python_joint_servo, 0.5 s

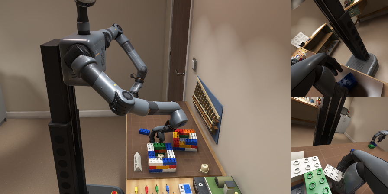R joints 48 34 -67 72 99 -85 -93, 453 -126 36, -15 -15 -98, -72 69 1, 28, tips 17 25 123, 26 69 124, 6 69 125, -13 40 63. L joints 18 97 -65 113 126 -51 -120, 261 387 65, 1 0 -100, 39 92 0, 42, tips 17 -17 124, 26 -76 124, 6 -76 125, -13 -41 67. Torso joints 836. Base. Camera 477 -1283 825, -7 91 -40, 100 8 2
right.servo_j([0.831, 0.593, -1.172, 1.263, 1.723, -1.487, -1.626])
right.gripper.move(0.028)
right.move_thumb(0.017, 0.025, 0.123)
right.move_index(0.026, 0.069, 0.124)
right.move_middle(0.006, 0.069, 0.125)
right.move_ring(-0.013, 0.040, 0.063)
left.servo_j([0.307, 1.692, -1.132, 1.970, 2.200, -0.890, -2.087])
left.gripper.move(0.042)
left.move_thumb(0.017, -0.017, 0.124)
left.move_index(0.026, -0.076, 0.124)
left.move_middle(0.006, -0.076, 0.125)
left.move_ring(-0.013, -0.041, 0.067)
torso.move(0.836)
base.move(0.000, 0.000, 0.000)

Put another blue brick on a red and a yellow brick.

right.servo_j([0.875, 0.695, -1.059, 1.301, 1.824, -1.408, -1.342])
right.gripper.move(0.013)
right.move_thumb(0.018, 0.031, 0.122)
right.move_index(0.026, 0.064, 0.124)
right.move_middle(0.006, 0.064, 0.124)
right.move_ring(-0.013, 0.040, 0.059)
left.servo_j([0.308, 1.694, -1.131, 1.969, 2.202, -0.892, -2.087])
left.move_index(0.027, -0.076, 0.125)
left.move_middle(0.006, -0.076, 0.124)
torso.move(0.835)
